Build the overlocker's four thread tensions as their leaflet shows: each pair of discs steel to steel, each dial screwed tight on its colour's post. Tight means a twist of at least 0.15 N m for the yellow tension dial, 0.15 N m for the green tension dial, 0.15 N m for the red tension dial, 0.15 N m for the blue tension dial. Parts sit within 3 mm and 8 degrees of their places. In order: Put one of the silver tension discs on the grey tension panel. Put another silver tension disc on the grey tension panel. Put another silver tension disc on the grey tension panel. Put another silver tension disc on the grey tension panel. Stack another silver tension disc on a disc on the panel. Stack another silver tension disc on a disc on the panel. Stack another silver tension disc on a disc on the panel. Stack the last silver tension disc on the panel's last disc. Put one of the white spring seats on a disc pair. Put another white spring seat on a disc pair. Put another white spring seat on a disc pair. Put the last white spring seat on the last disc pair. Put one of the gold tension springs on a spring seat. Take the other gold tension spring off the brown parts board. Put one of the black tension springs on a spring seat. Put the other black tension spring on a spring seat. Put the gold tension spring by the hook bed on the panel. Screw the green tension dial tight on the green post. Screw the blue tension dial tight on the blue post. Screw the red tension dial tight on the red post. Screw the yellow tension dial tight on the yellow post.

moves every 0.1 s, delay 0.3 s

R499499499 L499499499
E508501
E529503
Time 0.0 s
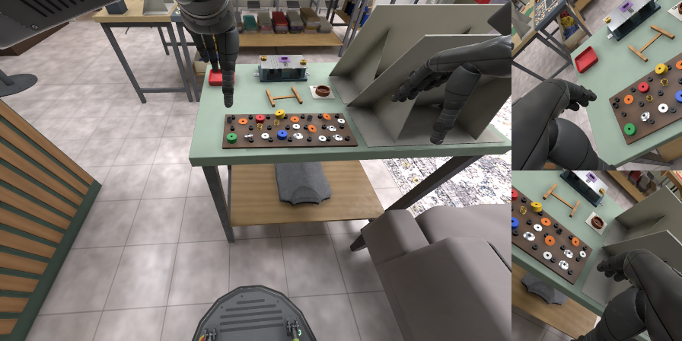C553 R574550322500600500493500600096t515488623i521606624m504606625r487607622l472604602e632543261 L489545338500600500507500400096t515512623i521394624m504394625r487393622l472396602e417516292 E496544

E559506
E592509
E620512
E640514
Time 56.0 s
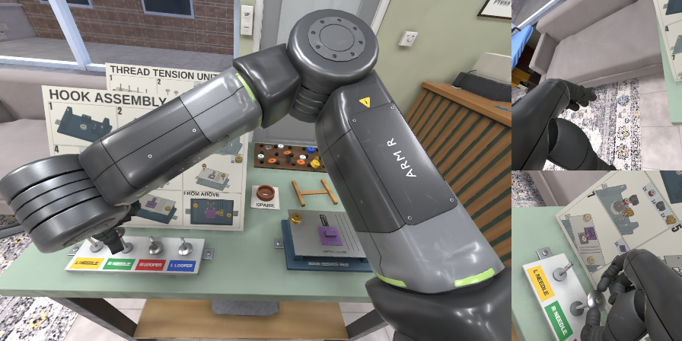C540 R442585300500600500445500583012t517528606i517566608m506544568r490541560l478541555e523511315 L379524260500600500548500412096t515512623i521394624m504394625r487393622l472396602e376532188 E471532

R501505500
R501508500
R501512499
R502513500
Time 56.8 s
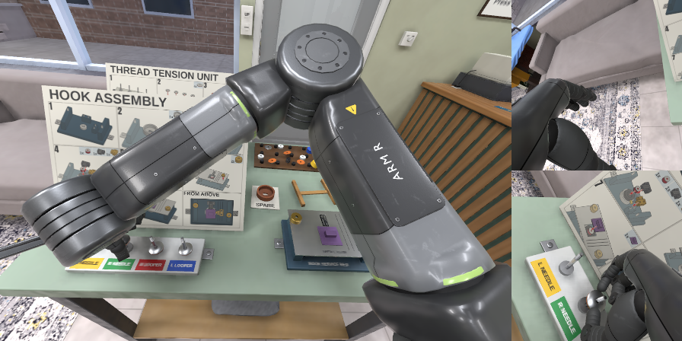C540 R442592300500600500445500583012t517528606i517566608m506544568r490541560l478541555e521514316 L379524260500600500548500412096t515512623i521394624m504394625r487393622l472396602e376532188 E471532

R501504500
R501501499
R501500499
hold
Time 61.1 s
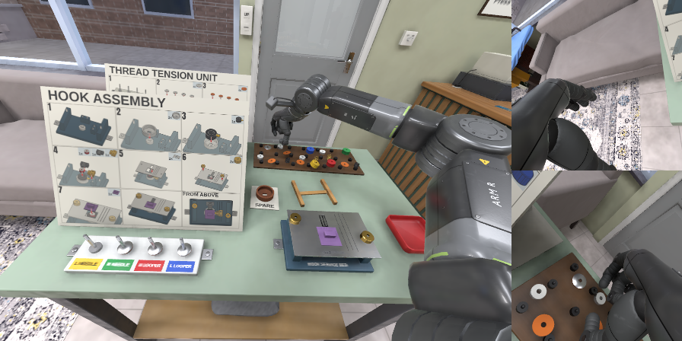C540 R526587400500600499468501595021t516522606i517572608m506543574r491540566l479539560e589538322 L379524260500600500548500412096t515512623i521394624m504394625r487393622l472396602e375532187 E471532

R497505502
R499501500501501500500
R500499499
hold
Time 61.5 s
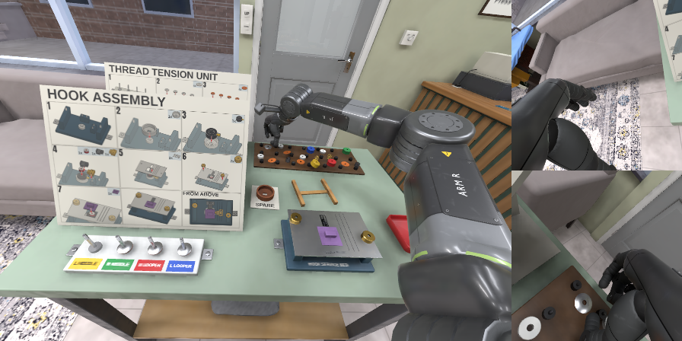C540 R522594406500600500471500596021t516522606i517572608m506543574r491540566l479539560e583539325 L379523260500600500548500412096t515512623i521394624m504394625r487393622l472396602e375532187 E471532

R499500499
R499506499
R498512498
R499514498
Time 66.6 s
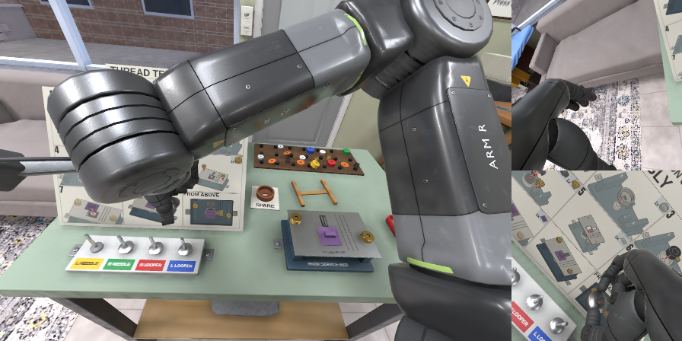C540 R463568303501600500472500596013t517528606i517566607m506545567r490541559l478541554e536502313 L379524260500600500548500412096t515512623i521394624m504394625r487393622l472396602e376532188 E471532

R452520497e456525492
R461517498e463533498
R471515499e471536502
R483512501e483529504
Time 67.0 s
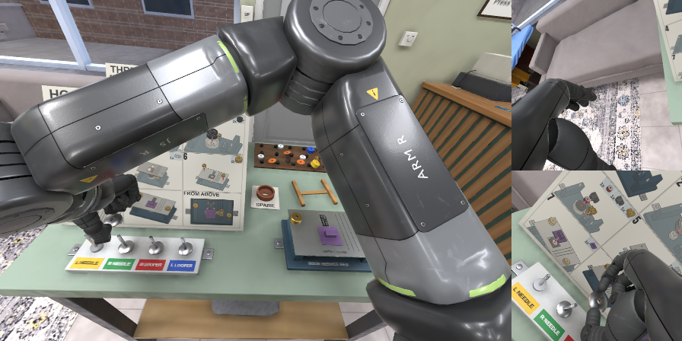C540 R439577300501600500472500596013t517528606i517566607m506545567r490541559l478541554e513510309 L379524260500600500548500412096t515512623i521394624m504394625r487393622l472396602e376532188 E471532

R493509501e492517503
Re496508501
R501500500
hold
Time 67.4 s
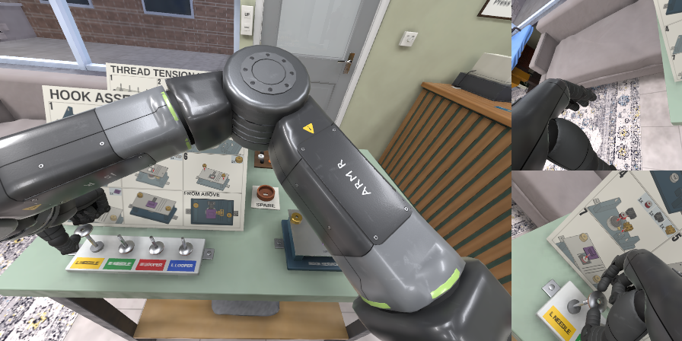C540 R427584300501600500472500596013t517528606i517566607m506545567r490541559l478541554e505522310 L379524260500600500548500412096t515512623i521394624m504394625r487393622l472396602e376531188 E471532

hold
R502500501
R502501501e499508504
R502503501e499513505
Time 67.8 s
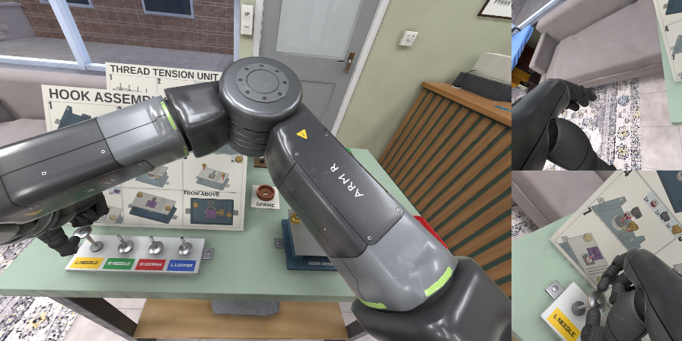C540 R427585300500600500472500596013t517528606i517566607m506545567r490541559l478541554e505522310 L379523260500600500548500412096t515512623i521394624m504394625r487393622l472396602e376532188 E471532

R502504501e497514504
R501504500e498511503
R501506499e497511502
R501509499e497518504
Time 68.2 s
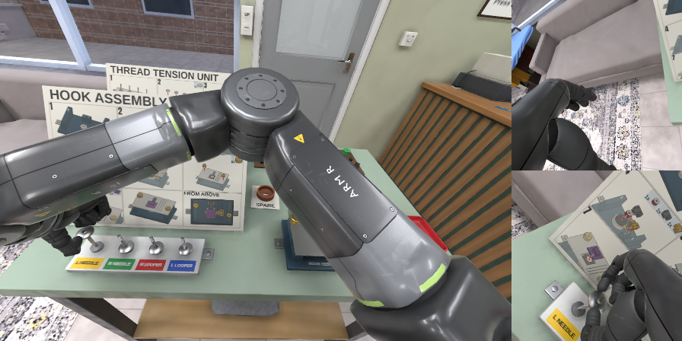C540 R427586301500600500472500596013t517528606i517566607m506545567r490541559l478541554e505527312 L379524260500600500548500412096t515512623i521394624m504394625r487393622l472396602e376532188 E471532

R501512500e497522505
R502513500e497521504
R502513500e498517503
R502515500
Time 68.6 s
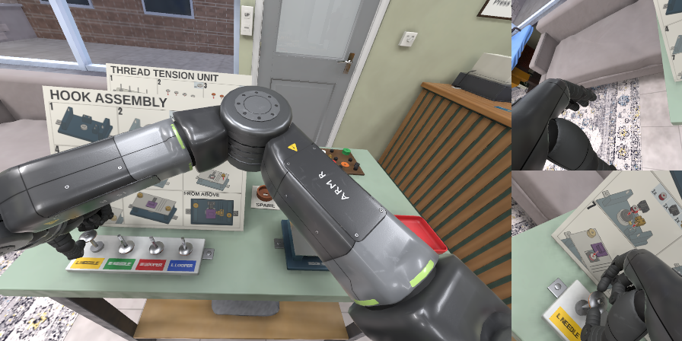C540 R427590300500600500472500596012t517528606i517566607m506545567r490541559l478541554e504534314 L379524260500600500548500412096t515512623i521394624m504394625r487393622l472396602e376532188 E471532

R501513501t500502500i500498500r499501500
R500511499499500500500i500498500
R500505499
Rt500501500m500499502
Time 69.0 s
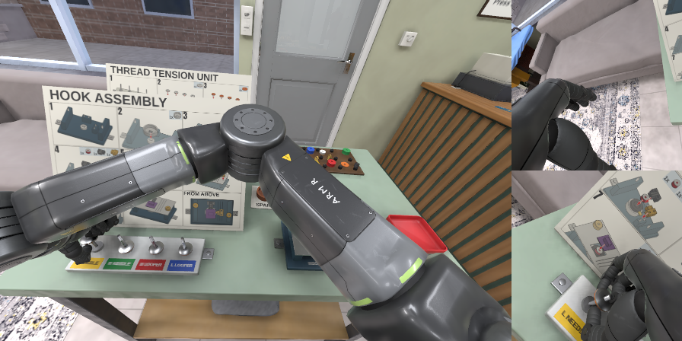C540 R427596301500600500472500596009t517529605i518563606m506545566r490541559l478541554e503539315 L379524260500600500548500412096t515512623i521394624m504394625r487393622l472396602e376532188 E471532

Ri500499500r500500501l501500501
Rt500501500
Rt500502500i500498500
hold
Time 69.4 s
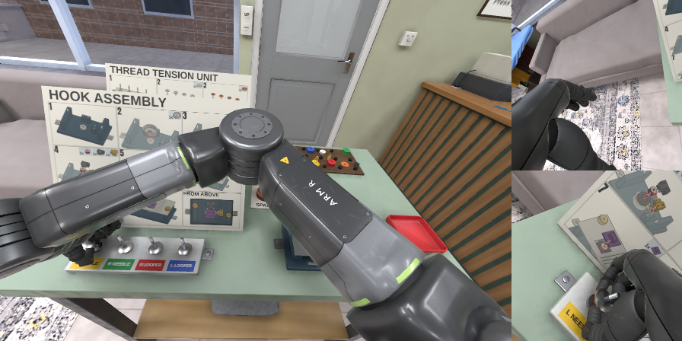C540 R427598301500600500472500596007t517531605i518561606m506544566r490541559l478541554e503540315 L379524260500600500548500412096t515512623i521394624m504394625r487393622l472396602e376532188 E471532

Rt500499500i500502500m500500502r500500501l500499501
Rt500493502i499508501r500499503l500500502
Rt499490502i498511501m500500508r500498504l500500503
Rl500500503
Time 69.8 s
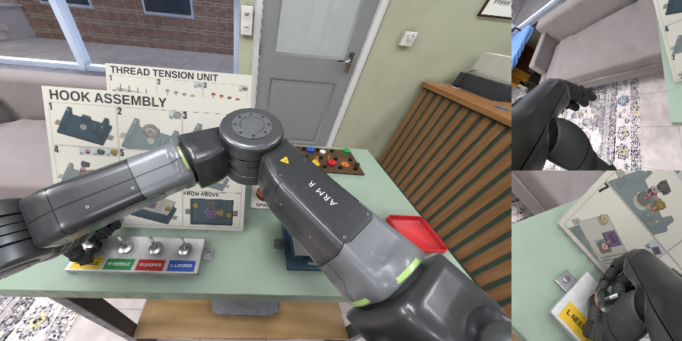C540 R427598301500600500472500596004t517532606i518560607m506544566r490541560l479541555e503540315 L379524260500600500548500412096t515512623i521394624m504394625r487393622l472396602e376532188 E471532

Rt499496499m500500507r500500502
Rt500499499i500502500r500500502
Rl500499501
Rr500500501
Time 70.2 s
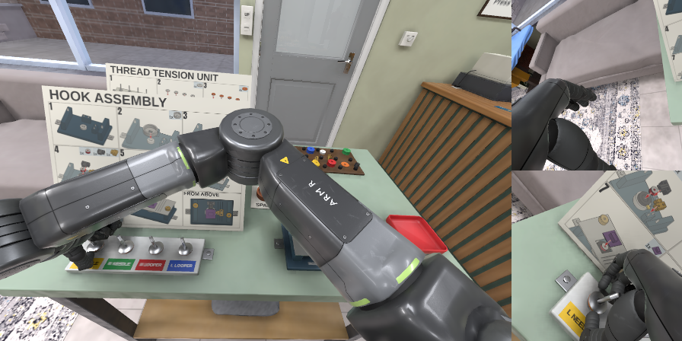C540 R427598300500600500472500596019t516523607i517571608m506543574r490540564l478540558e503540315 L379524260500600500548500412096t515512623i521394624m504394625r487393622l472396602e376532188 E471532

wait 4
R501498499
hold
R501496500m501500500
R501492500m500500499
R502486500
R508478500
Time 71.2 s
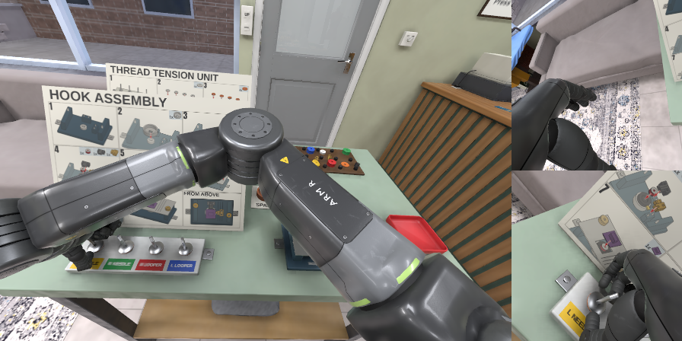C540 R427597300500600500472500596020t517523606i517572608m506544576r490540566l478539559e503540315 L379524260500600500548500412096t515512623i521394624m504394625r487393622l472396602e376532188 E471532

R517471500m500500499
R533470502
R548471503e536473514
R557472504e545468514
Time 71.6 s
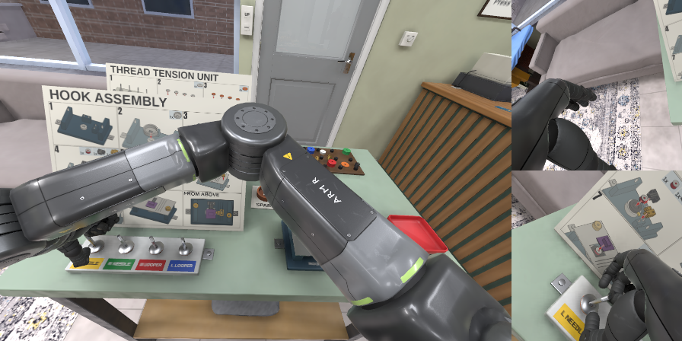C540 R429591300500600500472500596020t517523606i517572608m506544575r490540566l478539559e507535316 L379524260500600500548500412096t515512623i521394624m504394625r487393622l472396602e376532188 E471532

R561471504e551464509
R562472505e556470508
R562473506e559479507
R563473508e563483503
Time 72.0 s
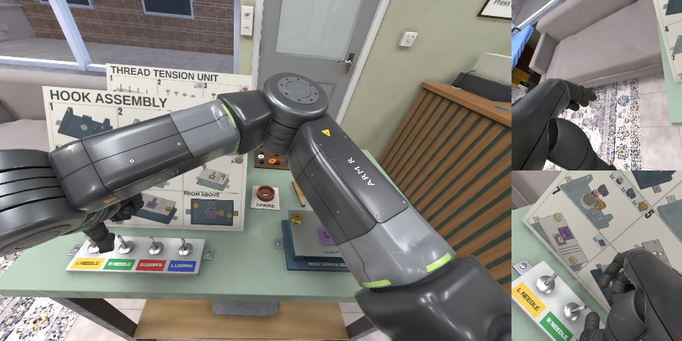C540 R449579302499600500472500596020t517523606i517572608m506544574r490540566l478539559e525522322 L379524260500600500548500412096t515512623i521394624m504394625r487393622l472396602e376532188 E471532

R564475510e570483497
R563476512e572491494
R562478515e572505493
R562480520e574515490
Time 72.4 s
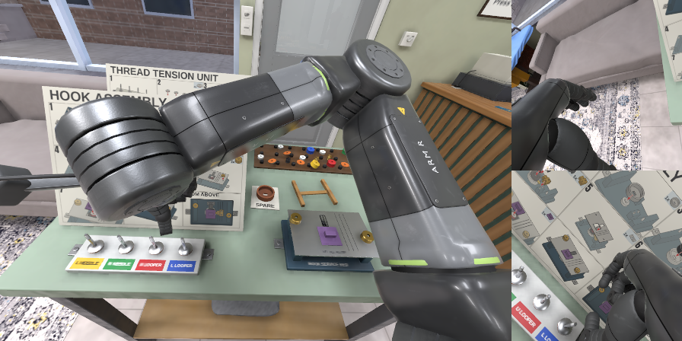C540 R475567305499600500472500596020t517523606i517572608m506544574r490540566l478539559e553514323 L379524260500600500548500412096t515512623i521394624m504394625r487393622l472396602e376532188 E471532

R560485525e572524486
R558491532e568534483
R554499538e561538479
R548506545
